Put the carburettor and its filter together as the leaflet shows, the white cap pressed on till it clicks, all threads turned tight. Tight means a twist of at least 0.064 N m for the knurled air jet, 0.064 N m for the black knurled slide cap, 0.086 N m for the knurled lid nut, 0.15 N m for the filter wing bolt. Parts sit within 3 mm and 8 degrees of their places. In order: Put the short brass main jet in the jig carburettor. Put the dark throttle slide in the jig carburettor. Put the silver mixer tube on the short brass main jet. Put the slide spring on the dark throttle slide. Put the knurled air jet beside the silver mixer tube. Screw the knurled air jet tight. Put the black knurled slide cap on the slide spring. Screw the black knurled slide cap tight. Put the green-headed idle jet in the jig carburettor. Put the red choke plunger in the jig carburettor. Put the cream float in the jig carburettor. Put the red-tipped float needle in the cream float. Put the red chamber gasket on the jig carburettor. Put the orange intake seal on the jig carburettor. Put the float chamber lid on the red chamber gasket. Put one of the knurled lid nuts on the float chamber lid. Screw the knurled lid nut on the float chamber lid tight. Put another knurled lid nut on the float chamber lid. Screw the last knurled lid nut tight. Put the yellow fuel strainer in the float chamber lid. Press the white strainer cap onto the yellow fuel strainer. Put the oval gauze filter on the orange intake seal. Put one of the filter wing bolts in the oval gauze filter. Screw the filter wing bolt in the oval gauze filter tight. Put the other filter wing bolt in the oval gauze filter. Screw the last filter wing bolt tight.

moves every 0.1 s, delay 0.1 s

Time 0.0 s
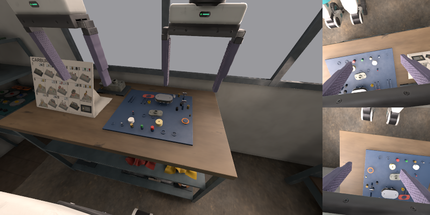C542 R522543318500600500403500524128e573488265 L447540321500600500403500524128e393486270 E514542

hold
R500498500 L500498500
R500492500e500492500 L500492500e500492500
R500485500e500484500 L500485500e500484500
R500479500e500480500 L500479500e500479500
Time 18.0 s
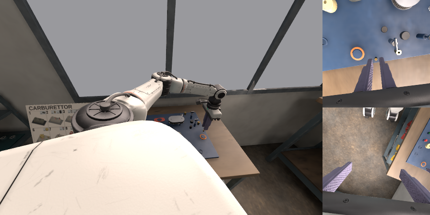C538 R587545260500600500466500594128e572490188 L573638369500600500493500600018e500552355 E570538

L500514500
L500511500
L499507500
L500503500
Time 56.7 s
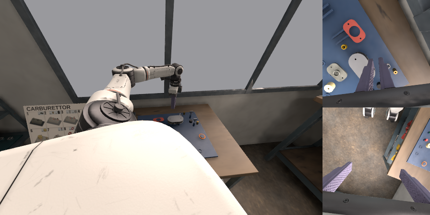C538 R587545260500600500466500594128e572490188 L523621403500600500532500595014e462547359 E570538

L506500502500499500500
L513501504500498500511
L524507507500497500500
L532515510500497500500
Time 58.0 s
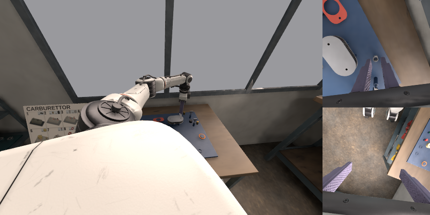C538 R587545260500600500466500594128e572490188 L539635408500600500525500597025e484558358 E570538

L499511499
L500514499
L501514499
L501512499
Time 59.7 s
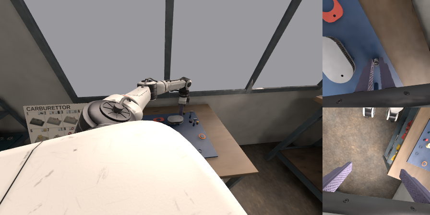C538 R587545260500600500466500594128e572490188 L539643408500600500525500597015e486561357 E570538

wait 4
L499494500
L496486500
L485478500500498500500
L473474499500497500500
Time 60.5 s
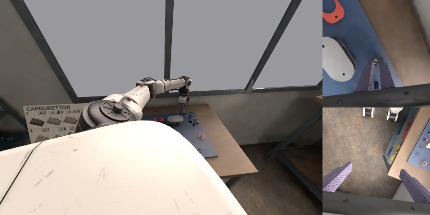C538 R587545260500600500466500594128e571490188 L539640408500600500525500597015e484560358 E570538

L461475498500496500500
L453478498499495500500
L449482498499495500500
L448485498499496500500
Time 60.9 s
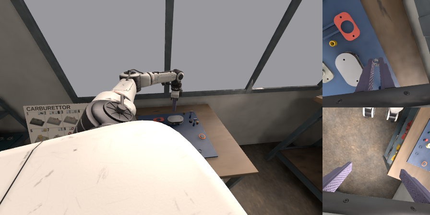C538 R587545260500600500466500594128e572490188 L523629407500600501519499598015e465551359 E570538

L448487498499496500500
L448489498499496500500
L448490498499495501500e470471486
L447491498500495501500
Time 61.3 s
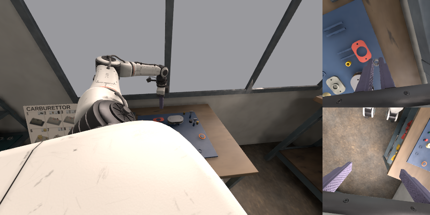C538 R587545260500600500466500594128e572490188 L499623407500600500512500599015e448535355 E570538

L447493498500496500500
L446493498499496500500
L447494499499496500500
L448495499500496500500
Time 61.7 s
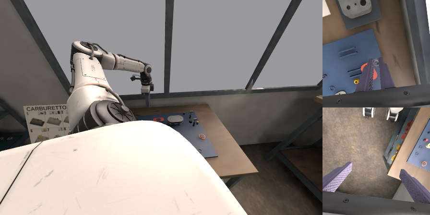C538 R587545260500600500466500594128e572490188 L475620406500600500505500600015e437524348 E570538

L447497498500496500500
L447499498500496501500
L450502499500496501500
L458505499500496500500
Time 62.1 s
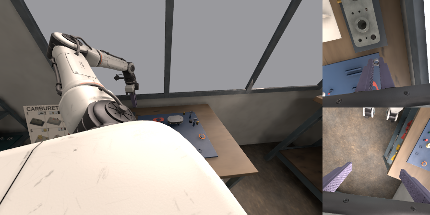C538 R587545260500600500466500594128e572490188 L452619406500600500499500600015e429519341 E570538

L473508499
L488509500500499501500
L497507500
hold
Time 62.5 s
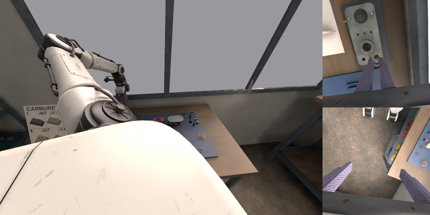C538 R587545260500600500466500594128e572490188 L439622405500600500495500600015e426520339 E570538

hold
hold
L500505501
L500509501
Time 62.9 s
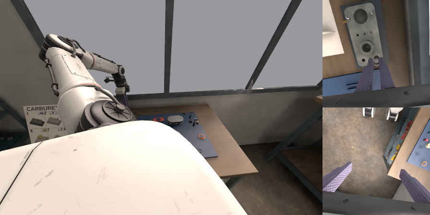C538 R587545260500600500466500594128e572490188 L439623405500600500495500600015e426520340 E570538

L500511501
L500510501
L500507500
hold
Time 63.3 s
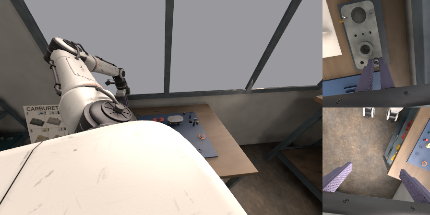C538 R587545260500600500466500594128e572490188 L439627406500600500495500600015e427522341 E570538

L500500500
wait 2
L500502500
L500505500
L501506500
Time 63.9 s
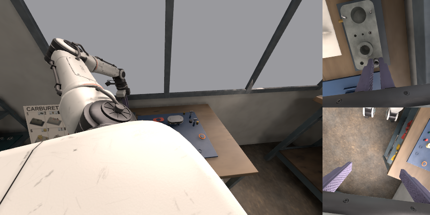C538 R587545260500600500466500594128e572490188 L439628406500600500495500600015e427523341 E570538

L500505500
L500504500
L500503500
L500502500
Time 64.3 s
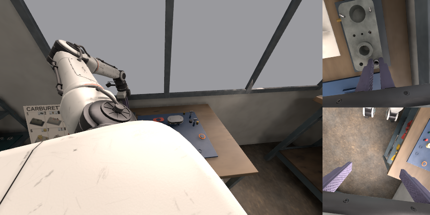C538 R587545260500600500466500594128e572490188 L439630406500600500495500600015e428524342 E570538

hold
hold
L500500500499500500506
hold
hold
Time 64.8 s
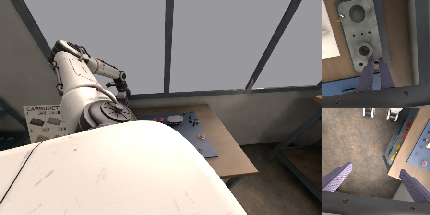C538 R587545260500600500466500594128e572490188 L439631406500600500495500600015e428524342 E570538

hold
hold
hold
L500494500
L500485499
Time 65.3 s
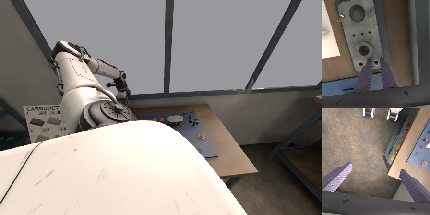C538 R587545260500600500466500594128e572490188 L439631406500600499495501600021e428525342 E570538

L504474494
L511466486
L519465477
L525469469
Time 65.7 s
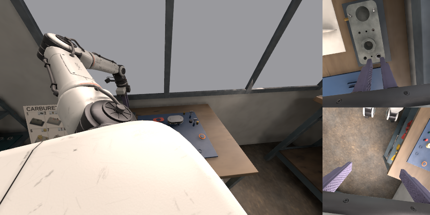C538 R587545260500600500466500594128e572490188 L441620403500600500495500600021e425518338 E570538

L529475464e495472478
L531480461e498474479
L533484460e499478481
L534487459e500481484
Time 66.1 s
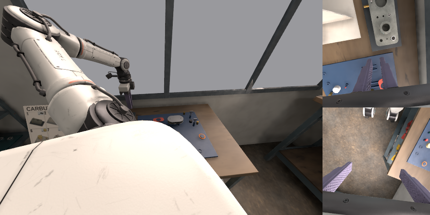C538 R587545260500600500466500594128e572490188 L453608387499600500495500600021e423505328 E570538

L534490459e501483486
L533493459e503485489
L531496461
L528500466
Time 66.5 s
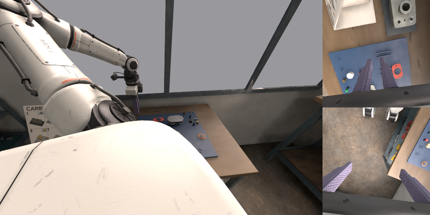C538 R587545260500600500466500594128e572490188 L468603369499600500495500600021e424497322 E570538

L519506478
L509509490
L503507497
L500503499500500499500
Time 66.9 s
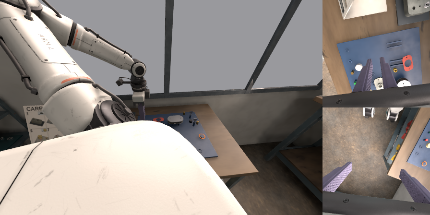C538 R587545260500600500466500594128e571490188 L476605359499600500495500600021e426495322 E570538

hold
hold
hold
B500500501
B500500511
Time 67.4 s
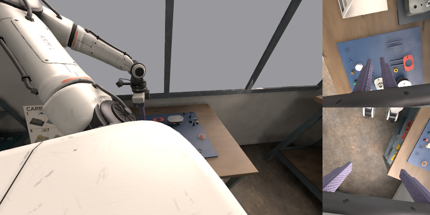C538 R587545260500600500466500594128e572490188 L476605358500600500495500600021e426495322 E570538

B500500528
R499500501 B500500544
B500500551
R499500501 L499500500 B500500548
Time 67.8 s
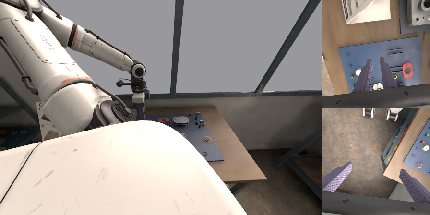C538 R587545260500600500466500594128e571490188 L476605358500600500495500600021e426495322 E570538

B500500536
B500500517
R501500499 L502500500
hold
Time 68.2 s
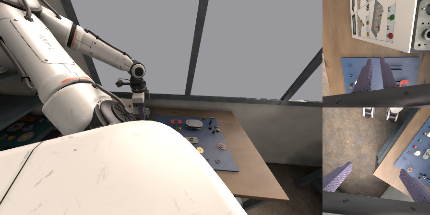C538 R587545260500600500466500594128e572490188 L476605358500600500495500600021e426495322 E570538

R501500499
hold
hold
hold
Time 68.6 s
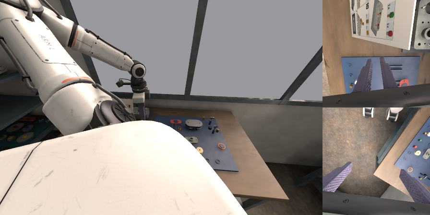C538 R587545260500600500466500594128e572490188 L477605358500600500495500600021e426495322 E570538

hold
Le493509500
Le485519501
Le482525501
Le483527502
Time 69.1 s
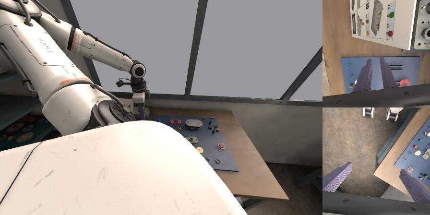C538 R587545260500600500466500594128e572490188 L476605358500600500495500600021e423499322 E570538

Le484528502
Le486528502
Le487528501
Le490529502
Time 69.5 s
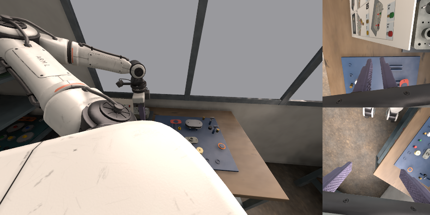C538 R587545260500600500466500594128e572490188 L476605358500600500495500600021e415512323 E570538

Le491529502
Le492529501
Le495528502
Le496530502
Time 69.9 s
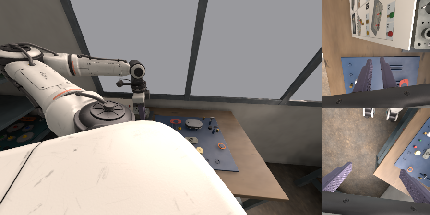C538 R587545260500600500466500594128e572490188 L476605358500600500495500600021e411525323 E570538

Le498524502
hold
hold
hold
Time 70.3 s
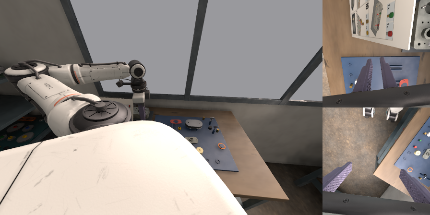C538 R587545260500600500466500594128e572490188 L477605358500600500495500600021e410534324 E570538

L505498502500497500500
L513497506500494500503
L525497511500489500500
L536498515500484500500e526505534
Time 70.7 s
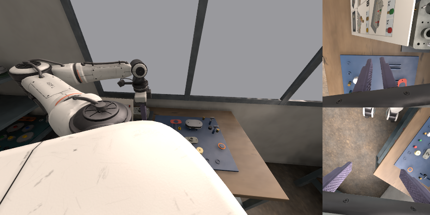C538 R587545260500600500466500594128e572490188 L479605360500600500490500600021e412534327 E570538

L544501515500481500500
L549502514500479500500
L551504508501478500500
L551507501501477500500
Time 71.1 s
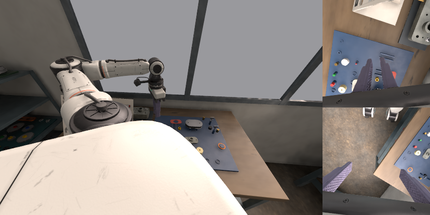C538 R587545260500600500466500594128e572490188 L498605366500600499463500593021e427536343 E570538

L547510489500477499500
L541513476500477499500
L530515464501477499500
L519517456501477500500
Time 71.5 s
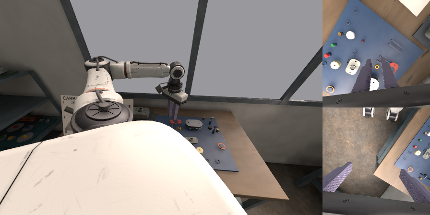C538 R587545260500600500466500594128e572490187 L519609361499600500433500574024e444539354 E570538

L508518453500476500500
L501520452499476499500
L496522452499477499500
L494524455500477499500
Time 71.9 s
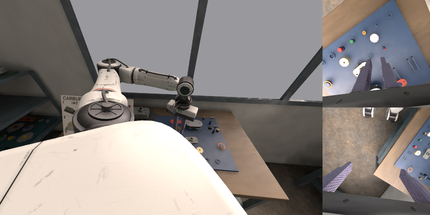C538 R587545260500600500466500594128e572490188 L523617341499600500411499546024e451540357 E570538

L494527463500479500500
L494529471499483500500
L496524484499490500500
L498516495499495500500
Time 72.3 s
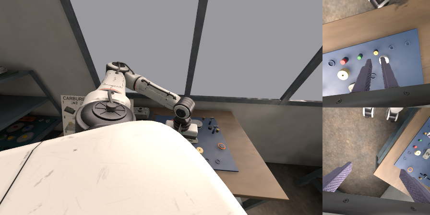C538 R587545260500600500466500594128e572490188 L521629324500600501401500517024e457544358 E570538

L500508499
hold
hold
hold
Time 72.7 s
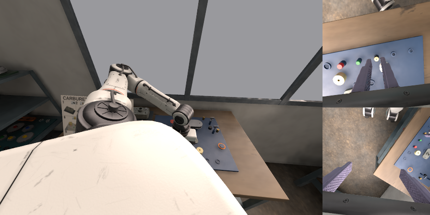C538 R587545260500600500466500594128e572490188 L520634322500600500401500513024e458545358 E570538

L500506501
L499513500501500499500
L499516500
L500516500
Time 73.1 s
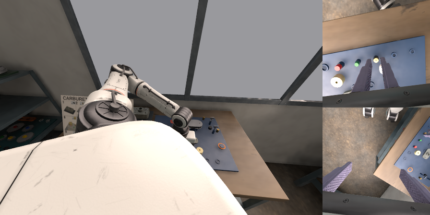C538 R587545260500600500466500594128e572490188 L520638322500600500401500513024e459546359 E570538

L500513500
L500508500
L500504500
hold
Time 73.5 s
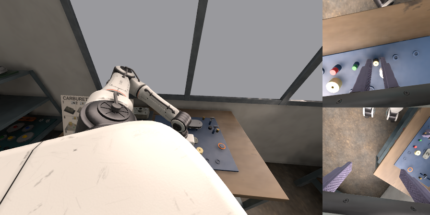C538 R587545260500600500466500594128e572490188 L520643322500600500401500513024e460548359 E570538

hold
L500500500500500500476
hold
hold
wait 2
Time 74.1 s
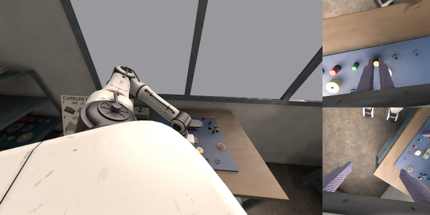C538 R587545260500600500466500594128e572490188 L520643322500600501401500513013e460548359 E570538

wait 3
L501494501
L501487503500499500500
L502481514500494500500
L503479528500489500500
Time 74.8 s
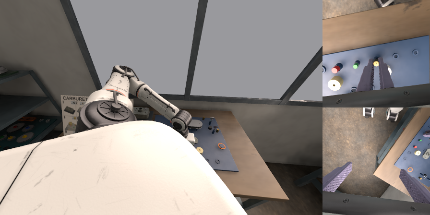C538 R587545260500600500466500594128e572490188 L520640323501600501401501512013e459547359 E570538

L505480539500485500500
L505482546500483500500
L503485549500483500500
L500487550500483500500
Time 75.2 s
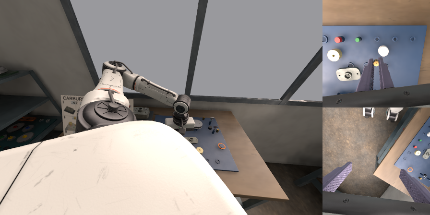C538 R587545260500600500466500594128e572490188 L522631339500600500400500491013e452542357 E570538

L497488550500483500500
L493489550501483500500
L489490549501483500500e492500497
L486491548501483500500e492501498
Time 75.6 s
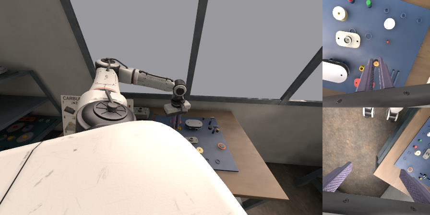C538 R587545260500600500466500594128e572490188 L521626361500600500406500465013e448539356 E570538

L482491547501483500500e493499498
L477492545501483500500e492497498
L472493542501483500500e491497496
L468494539500483500500e490498496
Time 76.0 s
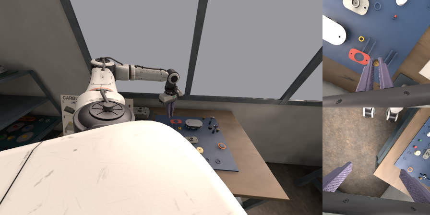C538 R587544260500600500466500594128e571490188 L513621382500600500419500441013e445539354 E570538

L464495536500483501500
L461495532501483500500
L457496528501484500500
L455496524500484500500
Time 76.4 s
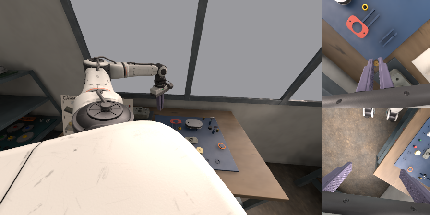C538 R587545260500600500466500594128e572490187 L498619398500600500438500422013e440538352 E570538

L453498521500484501500
L452499518501484501500
L451500515501483500500
L452501512500484500500
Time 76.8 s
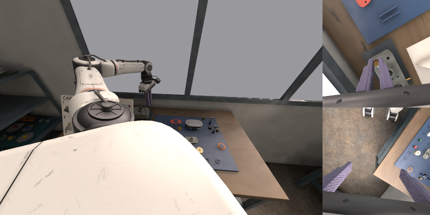C538 R587545260500600500466500594128e572490188 L477618408500600500459500409013e434535348 E570538

L455504510500485500500e490500493
L461506507500487501500e491503493
L476508504500492500500e496501497
L489509502500496500500e499502499
